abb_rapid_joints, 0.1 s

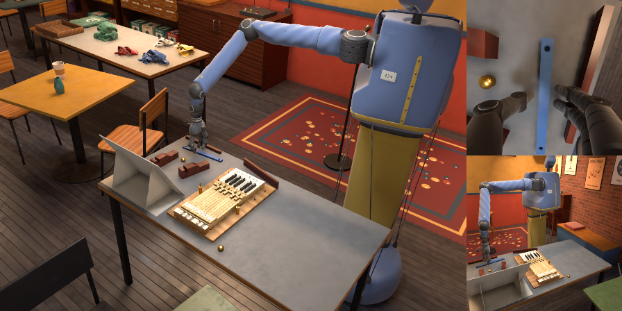R joints 84 98 -125 80 -49 7 -101, 302 -971 35, -1 0 -100, -100 9 1, 36, tips 0 -30 176, 15 28 178, -15 28 178. Torso joints 861. Base. Camera 1999 87 1293, -75 -37 -55, -45 89 2
MoveAbsJ [83.8,98.3,-125.2,80.0,-49.5,7.1,-100.5], vmax, fine, tool0;
g_MoveTo 35.5;
Set_thumb [0.0,-29.8,176.2];
Set_index [15.2,28.1,178.3];
Set_middle [-15.2,28.3,178.0];
Set_torso [860.8];
Set_base [0.0,0.0,0.0];

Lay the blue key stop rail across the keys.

MoveAbsJ [82.5,97.4,-126.4,79.6,-46.7,7.7,-99.5], vmax, fine, tool0;
g_MoveTo 35.4;
Set_thumb [0.0,-29.9,176.2];
Set_index [15.2,28.4,178.1];
Set_middle [-15.2,28.3,177.9];
